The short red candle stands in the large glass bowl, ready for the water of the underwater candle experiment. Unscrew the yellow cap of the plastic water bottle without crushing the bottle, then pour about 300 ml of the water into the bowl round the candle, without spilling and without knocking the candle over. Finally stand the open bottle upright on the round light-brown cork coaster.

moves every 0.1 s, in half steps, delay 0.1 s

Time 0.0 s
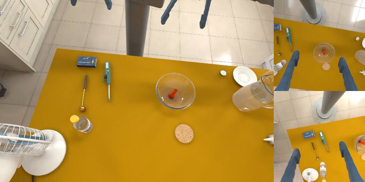C568 R458612385500600500600500490124e380564409 L543605359500600500600500491124e619574360

hold
R500500496500518500500 L491508493502496504500
R497500488500548500500 L478518480509488507500
R494500476500580500500 L463532463515480513500
R489500467500606500500 L450544450519474519500
R487500461500620500500 L441550442522470522500
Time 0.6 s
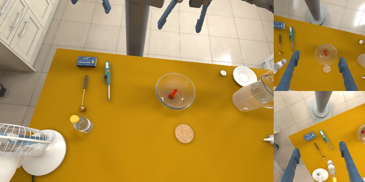C568 R458612383500600500592500461124e380564408 L539609355495600505600505498124e618577359

R486500455500628500500e503520488 L437554439524468524497
R484500449500630500500e503522486 L435556437524466524500
R484500445500630500500e505522484 L435556435524466524494
R481500441498630500500e507518485 L433556435524466524500
R481500439498630500500e509518483 L435554435524466524495
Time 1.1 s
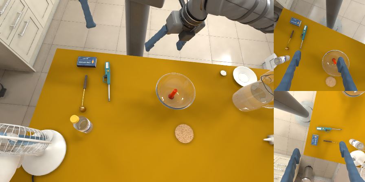C568 R455611373500600500523500403124e381568406 L526620342476595520595519523115e615590354

R479500437500630502500e511518481 L433554435524466524500
R479500435500630500500 L435554435524466524494
R479502431500630500500 L435554435524466524500
R478502429498630502500 L435554433524464524494
R478500429498630502500 L435554433524464524500
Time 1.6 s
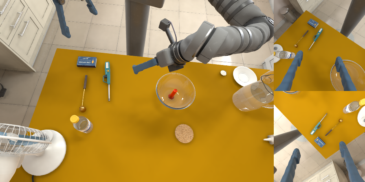C568 R450611359501600501434501425124e383572402 L512631328455585528582528550099e610603350

R478500427498630502500e520520474 L433554433524464524495
R476500428498630500500 L433554433522466524500
R478502427498630500500e522510476 L433552433522466524497
R478502427500630500500e523496480 L435552433522464524500
R478500429500630502500e527490482 L435552433524464524500
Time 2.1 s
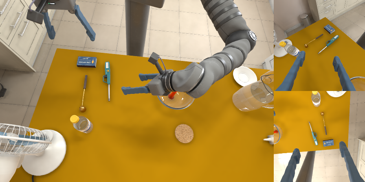C568 R446612344500600500401500511124e387575397 L498643314434570528562529573090e603617349

R478500429498630502500e527492480 L435552433524464526500
R479502431498630502500e529496480 L435554433524464526500
R479504433498630500500e529498480 L435556435524464524500
R479506435498630500500e530500478 L433556435524464524500
R481510437498630500500e531498480 L431556437524464524500
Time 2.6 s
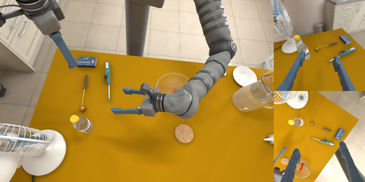C568 R442612329500600501452500588124e393574392 L484654300417552521537522590090e593631349

R483516441498630502500 L431558441524466524500
R484522447500630502500 L431560443524464524500
R484528455500630500500e523518480 L430562447524464524500
R489530465498628500500e515518487 L430564453522466522500
R492532475498626502500e505520492 L431562461520468521500
